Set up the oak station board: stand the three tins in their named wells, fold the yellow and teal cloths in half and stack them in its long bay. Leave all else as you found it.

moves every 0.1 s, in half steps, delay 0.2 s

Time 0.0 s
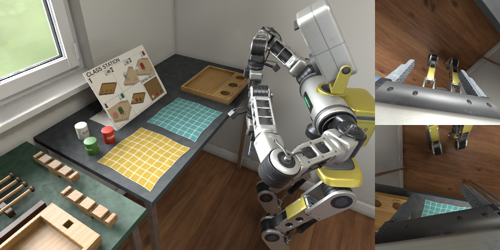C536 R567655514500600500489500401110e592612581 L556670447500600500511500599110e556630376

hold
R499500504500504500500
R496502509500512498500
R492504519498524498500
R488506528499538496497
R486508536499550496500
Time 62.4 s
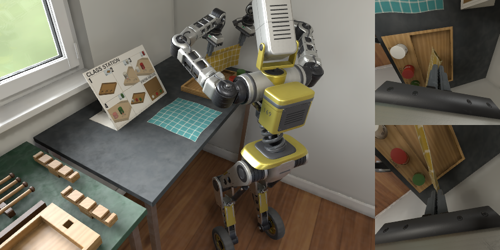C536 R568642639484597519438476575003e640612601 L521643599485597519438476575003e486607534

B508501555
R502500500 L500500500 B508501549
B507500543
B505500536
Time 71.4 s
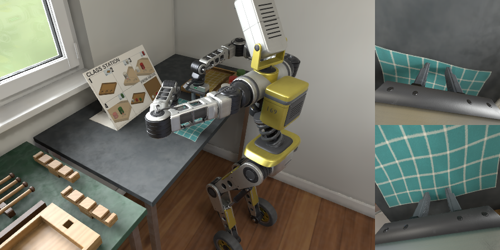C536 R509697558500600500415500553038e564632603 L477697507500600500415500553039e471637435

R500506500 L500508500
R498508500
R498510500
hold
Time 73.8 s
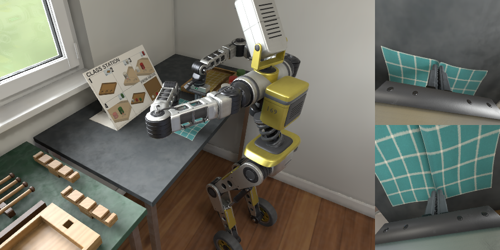C536 R510698559500600500415500553003e565633604 L477698507500600500415500553003e471638435

R500410500505500505500 L500412500503500505500
R502404500505500505500 L500404500503500505500
R501402504505500505500 L499402504503500507500
R503402515505500505500 L501404513503500507500
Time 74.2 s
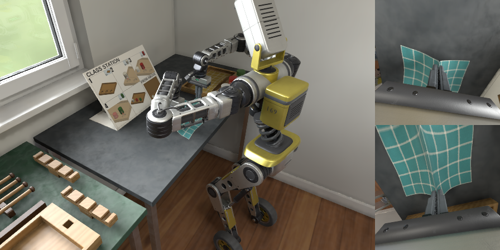C536 R509683559497600502415496553003e566625604 L477683507497600503415496553003e472635433

R508416540505500507500 L508416539503500507500
R512434568504500509500 L513434566504500509500e469460581
R515462591506500509500 L516460589504498511500e468460593
R520482600507498508500 L518482600506498509500e476466605
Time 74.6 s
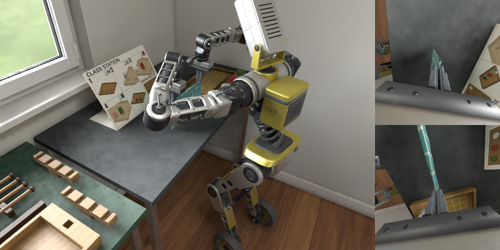C536 R510662562492599505416490553003e571615605 L478662510492600506415490553003e469630440

R519494604507498508500 L519494604507500508500e482474605
R520498607505500507500 L519498604506500509500e490476604
R520496607505500507500 L521498605506500509500
R521496605507500508500 L521498605506500509500
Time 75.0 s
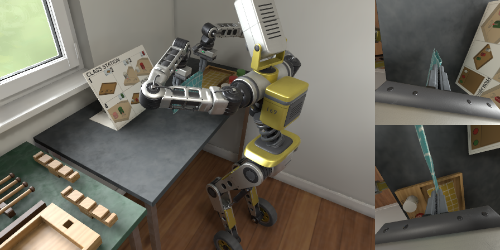C536 R514657583485598509416482551003e584615613 L482656531486599509416483552003e463623462

R519496604507500508500 L519498604504498509500
R519496604507500508500 L519498604505498507500
R518496606507500508500 L518498606507500508500
R521494605507500508500 L518498606506500509500
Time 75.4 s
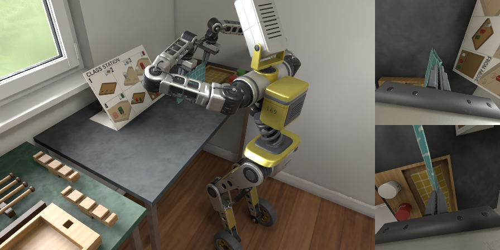C536 R519656606479597512417476550003e598618619 L487655553479597512417476550003e465618485

R521494605506500509500 L519498604506500509500
R519494604506500509500 L519498604506500509500
R519496604507500508500 L518498606506500509500
R519496604507500508500 L517498604506500509500
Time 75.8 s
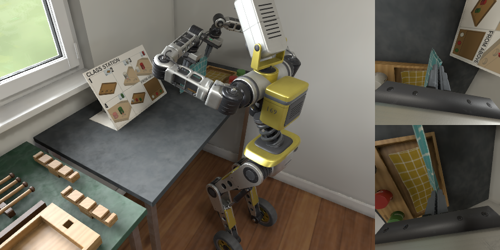C536 R523655629473595516419469549003e607621622 L491654576474595516418470549003e472616505

R519494596505500507500e514502501 L517498595506500509500
R515494583505500507500e508498500 L513498583506500509500
R510496559 L508498559
R507498536504500503500 L505500536
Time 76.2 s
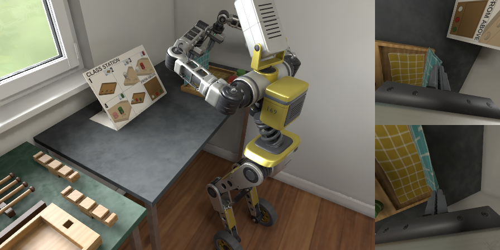C536 R527654651468593519420463547003e612623623 L496653598468593519420463548003e485615522

R503498517 L498500518502500502500
L496502507
hold
R500500500
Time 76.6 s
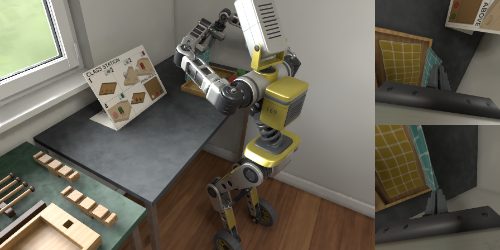C536 R529653660465592520421460546003e612623623 L498653607466592521421460547003e492615529

hold
hold
R500512500 L500514500
R504528499500502500500 L502530498
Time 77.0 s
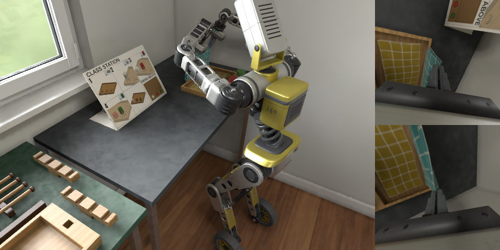C536 R529653660465592521421460546003e612623623 L498653607466592521421460547003e492615529

R516550493498502498500 L514550493498498498500
R528564483495500493500 L528564483495498493500
R544564475492500488500 L542564474492500490500
R554558468491500486500 L552556468491500486500
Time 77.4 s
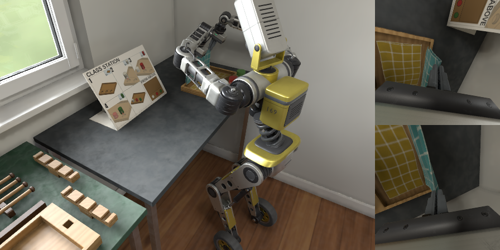C536 R530659659466592521421460547003e614626623 L499659607466592520421461547003e491618529

R558556467491500484500 L556554465491500484500
R556556467491500484500 L556554467491500484500
R556556467489500483500 L556556467489500483500
R556558467490500481500 L554558468487500483500
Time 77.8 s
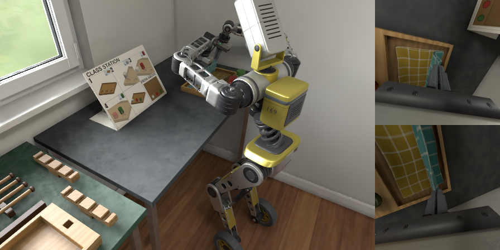C536 R541672653475596515418471549003e623630623 L509672600475596515418471549003e488624529

R554558468490500481500 L552558468488500481500
R549556472490500481500 L549556470490500481500
R537542479491500486500 L538542477493500486500
R525528487494500491500 L525528487494500491500
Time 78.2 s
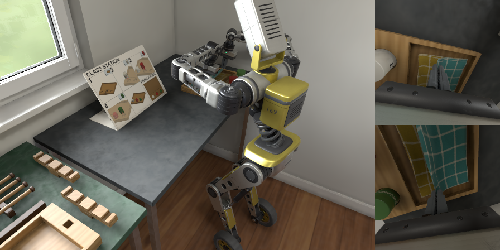C536 R553685646488599508415485551003e629634623 L521685593488599507415486551003e488632529

R514514493 L512514492
R505504497498500498500
R500500500
hold
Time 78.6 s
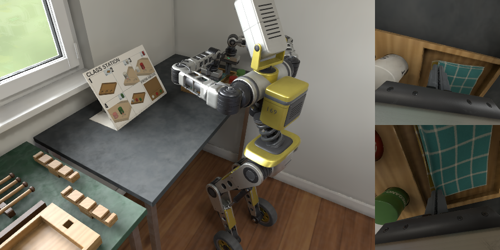C536 R559691643495600503414494551003e631636622 L527691590495600503414495551003e488636529

R500500502500500500516 L500500500500500500516
R500498500 L500498500
R500496500 L500496500
hold
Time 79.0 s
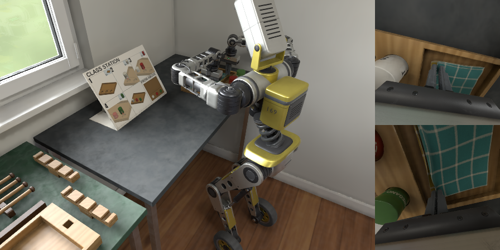C536 R559691643495600503415495552014e631636622 L527692590495600503414495551019e488637529

R500496500 L500496500
R498490500 L500490500
R498476500 L500476500
R500454500 L500454500
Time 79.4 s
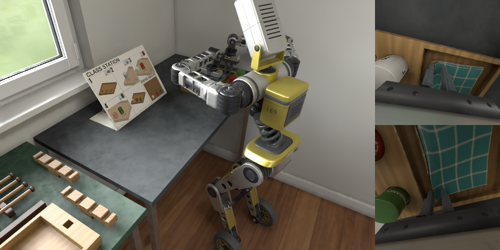C536 R559691643495600503414495552019e631636622 L527691590495600503414495551019e488636529

R502432498500500500505e500470498 L502432498500500500506
R507416497 L505416495
R515408497500500498527 L510408490500500500526
R536418493 L524418472
